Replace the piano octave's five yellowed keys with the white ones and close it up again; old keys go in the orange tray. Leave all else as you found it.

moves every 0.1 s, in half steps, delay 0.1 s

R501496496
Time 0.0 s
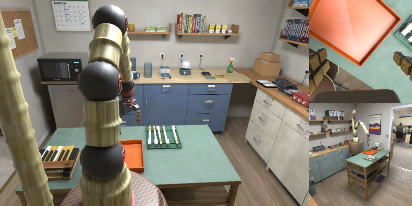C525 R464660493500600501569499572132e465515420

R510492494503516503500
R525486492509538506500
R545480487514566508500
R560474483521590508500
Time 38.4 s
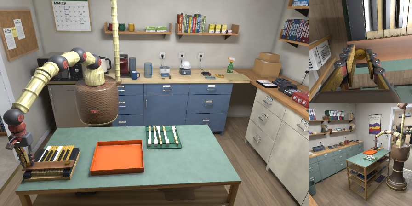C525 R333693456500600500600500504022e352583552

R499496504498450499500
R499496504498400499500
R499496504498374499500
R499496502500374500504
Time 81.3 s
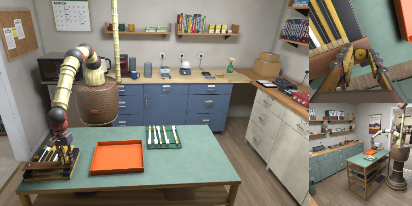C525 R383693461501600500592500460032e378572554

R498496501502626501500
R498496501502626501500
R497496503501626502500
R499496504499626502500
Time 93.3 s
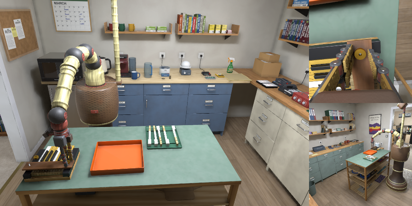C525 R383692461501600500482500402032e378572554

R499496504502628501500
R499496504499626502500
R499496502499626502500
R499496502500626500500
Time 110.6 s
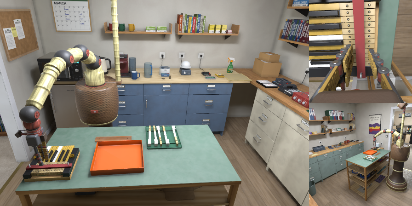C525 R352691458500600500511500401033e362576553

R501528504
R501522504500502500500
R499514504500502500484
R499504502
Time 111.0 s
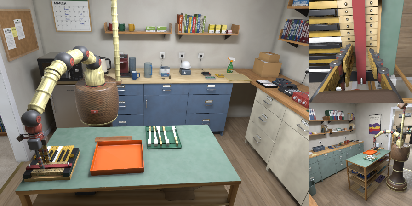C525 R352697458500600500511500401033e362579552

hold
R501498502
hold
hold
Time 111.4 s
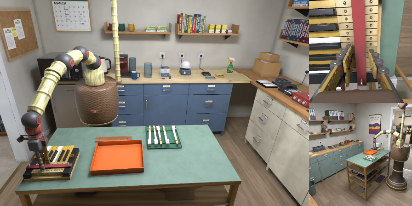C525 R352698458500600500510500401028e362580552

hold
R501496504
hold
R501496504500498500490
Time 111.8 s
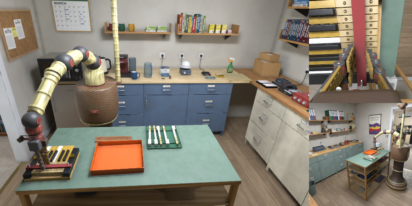C525 R352698458500600500510500401023e362580552

hold
hold
hold
hold
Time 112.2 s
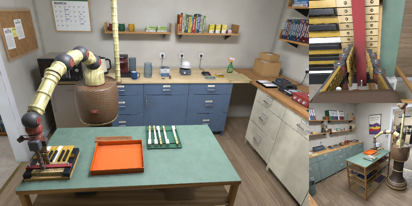C525 R352698458500600500511500401023e362580552

R501494504
hold
R499494504
hold
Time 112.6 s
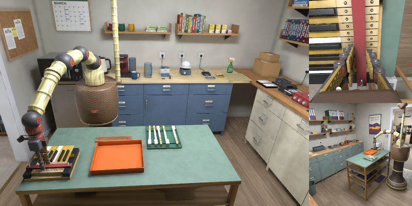C525 R352698458500600500511500401023e362580552

hold
hold
R501486502
R501476502
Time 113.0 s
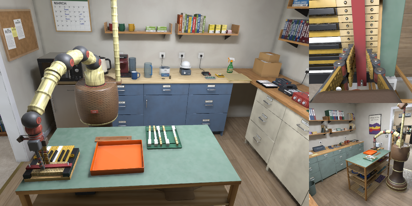C525 R352697458500600500511500401023e362579552

R501460502
R505452505
R514448518
R528454534
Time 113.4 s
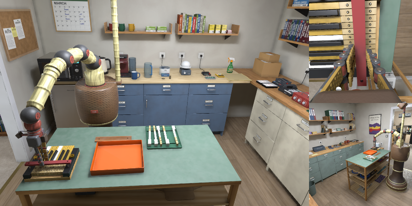C525 R353689459500600500511500401023e362573554

R548466560
R569482583
R585498601
R591502609
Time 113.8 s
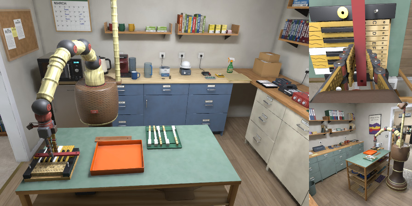C525 R365686474499600499511499401023e369557562

R592506614
R592508614
R590508611502502499500
R590508611
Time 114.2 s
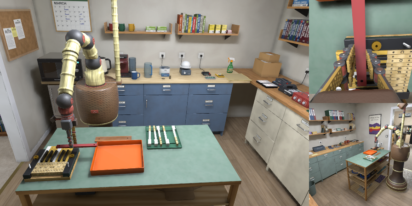C525 R384688497499600499511499401023e379545573

R590510611
R590514613
R588518611
R586524610
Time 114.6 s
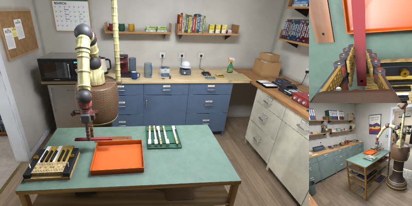C525 R403691519499600499510499401023e390539582

R584530605
R579536600
R565542584
R547544562
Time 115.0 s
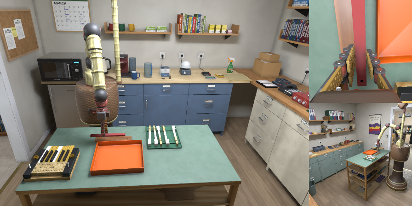C525 R420699539499600500510500401023e401539588

R526542536
R510536515
R503524503
R499514502
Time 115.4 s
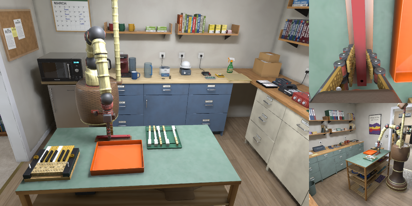C525 R424707544500600501510501401023e404544586

hold
hold
R498496501
hold
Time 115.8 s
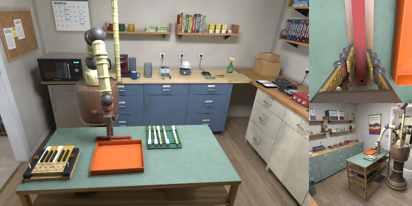C525 R424708544500600500510500401023e405545586

hold
hold
hold
R496498499
hold
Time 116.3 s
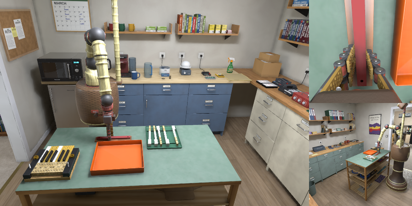C525 R424708544500600500510500401023e405545586

hold
hold
R497494503500502500510
hold
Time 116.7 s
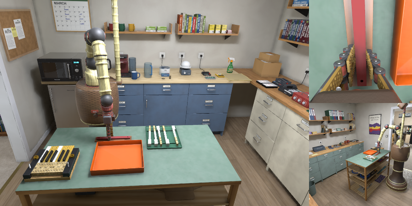C525 R423708544500600500510500400023e404545585

hold
hold
hold
hold
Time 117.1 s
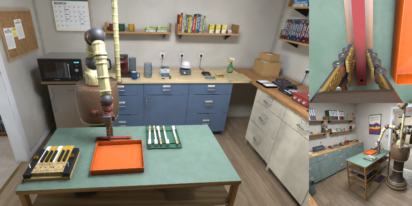C525 R423708544500600500510500400032e404545586

hold
hold
R499482502494500498500
R500468500488500497497
R498458499478500490500
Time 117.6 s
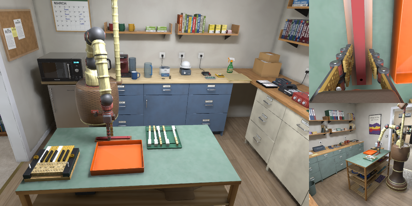C525 R423705543501600497510497401033e404542588

R498460501467500485500
R496472501469500485500
R498484499476500489500
R499492498483500493500
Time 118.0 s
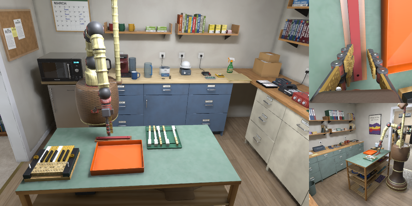C525 R423700543510597477508476403030e400536595

R501492498483500493500
R500492500483500493500
R497492503483500493500
R498492501483500493500
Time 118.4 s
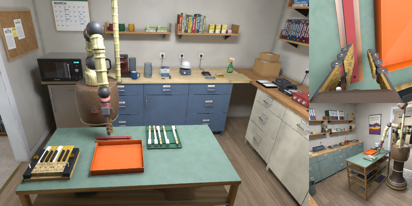C525 R424699543515593466507465407030e399536598

R498492501484500491500
R504492501482500489500
R500492500480500490500
R496492501479500492500
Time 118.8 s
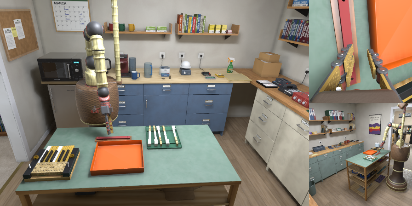C525 R424698543520587455504453412030e398538600

R494490498478502490500
R496490499478502490500
R498490501480500490500
R493488496476508481500
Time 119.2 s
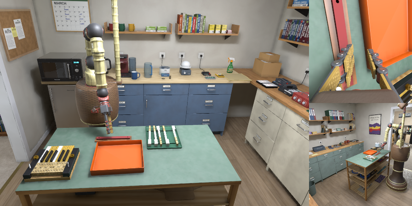C525 R424696542525578442500440420030e398541601

R483486487470522465500
R467488477474538450500
R455490467488552435500
R444494460502560424500
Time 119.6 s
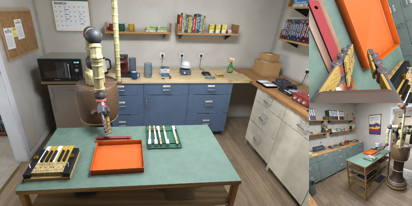C525 R419694538531558425462435434030e394550597

R437496458508566415500
R432496461510566409500
R430496467510562408500
R429496471508558409500
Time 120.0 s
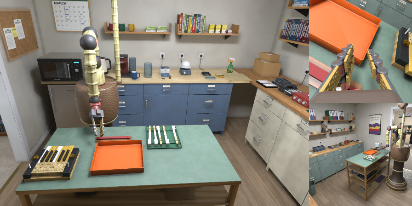C525 R405694529527545415410481461030e386559591

R431496473506554408500
R430496477506550406500
R427496480506548400500
R422494481503548395500
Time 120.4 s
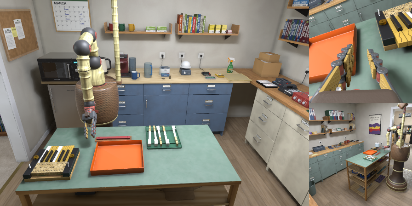C525 R391694524522533408411546495030e376567587

R419496487500544392500
R420498491498540392500
R427502493497534402500
R439510494496526416500
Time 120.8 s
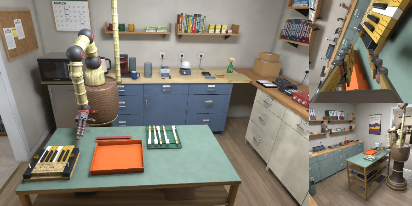C525 R375694521515519403467593513030e364577584

R458524493493518440500
R473536491493512463500
R488538491494506482500
R498534493493502494500
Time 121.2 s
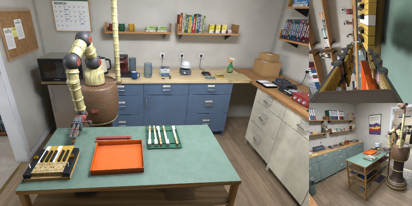C525 R369701519511511401498599510030e360590582

R501520496
hold
R499496502
hold
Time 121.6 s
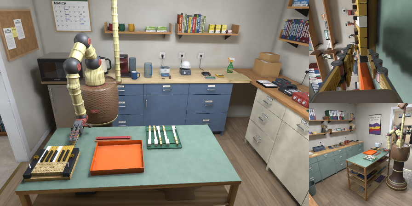C525 R369704518511508401499600508030e360594581

hold
hold
hold
Re507498519
Re506498518
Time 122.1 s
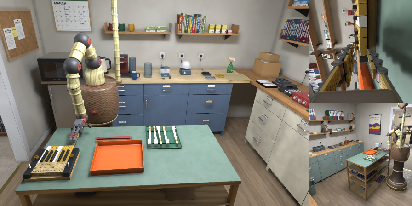C525 R369704518511509401499600509030e360594582

hold
hold
R501500496501500498500
R505506489
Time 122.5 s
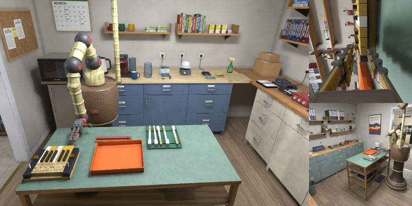C525 R369704518511509401499600509030e361594583

R507506481
R508506477
R505502472
R505502474
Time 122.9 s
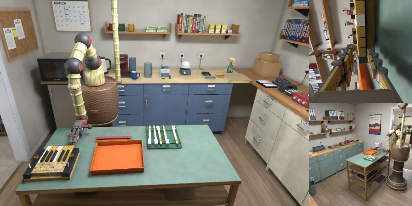C525 R371705514511509401499600509030e363596582

R501498480
R502496486501500498481
R500496492
R501496496500500500500
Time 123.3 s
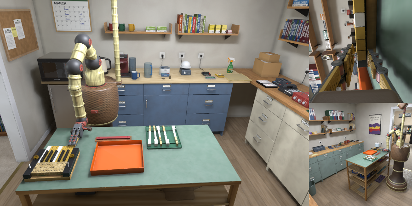C525 R371706509511509401500600509030e363596581

hold
hold
hold
hold
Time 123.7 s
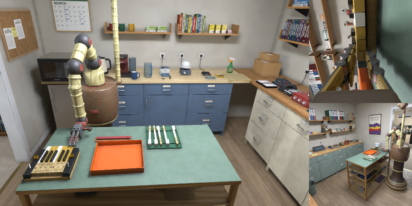C525 R371706509511509401500600509018e364596581

hold
hold
hold
R499498502502500501490
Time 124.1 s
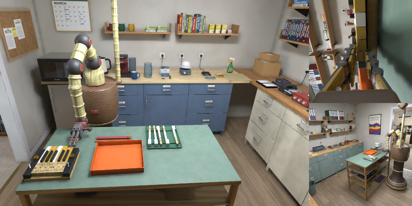C525 R371706509511508401500600508018e364596581

R501500504
hold
hold
hold
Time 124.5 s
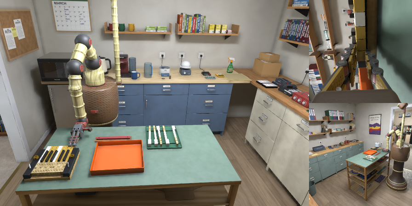C525 R371706509511508401500600508017e364597581

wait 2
R499494502500500500500
R499488502496500501500
R499480502492500500500
R499472502490500499500
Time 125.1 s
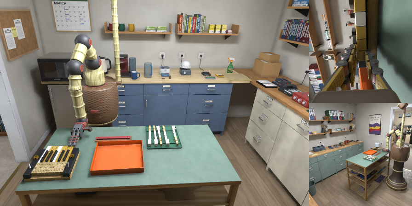C525 R371705509511506401499600506017e364597581

R499462502
R500456500494500500500
R505446497495498503500
R516442496498498508500
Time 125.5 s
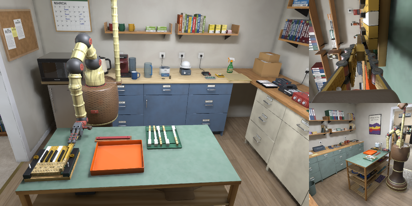C525 R372698509511502401499600501017e364592582

R542444489499496520500
R569452481499494533500
R602468475500492548500
R623478475502490556500
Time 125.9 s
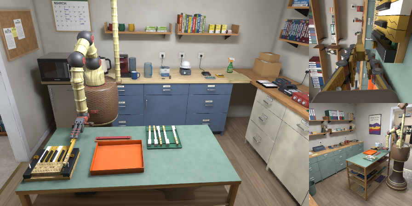C525 R382688506513503401482598501017e375581583

R635486482502488563500
R637488489501488565500
R637488499501488565500
R636488511501488565500
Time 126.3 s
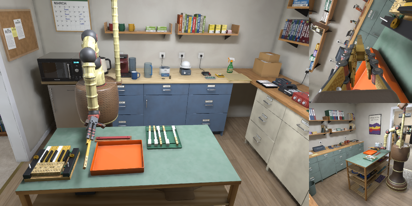C525 R409686502517511402442581499017e396574587

R634486524501488565500
R632486531501488565500
R629488543502488563500
R623488551502488563500
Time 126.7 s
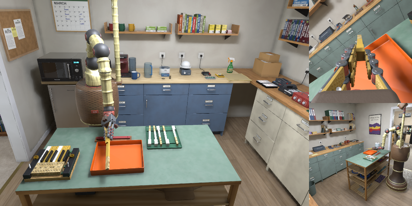C525 R438684507517520404412547495017e415568596

R611490559500488560500
R596494559502490554500
R570500550502492540500
R545502535502494525500
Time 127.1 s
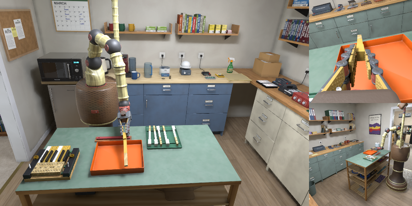C525 R460683519513528405401508489017e430564606

R518502517501496513500
R505498505
hold
R498496501498500499500
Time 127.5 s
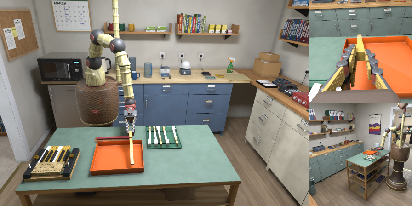C525 R464684522512530405401500487017e432564607

hold
hold
hold
hold
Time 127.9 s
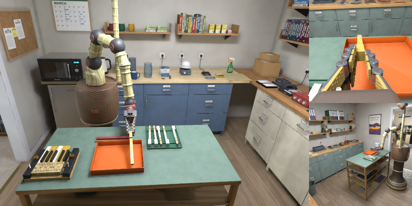C525 R464684522512529405401500487017e433564607

R494494500
hold
R496494501
hold
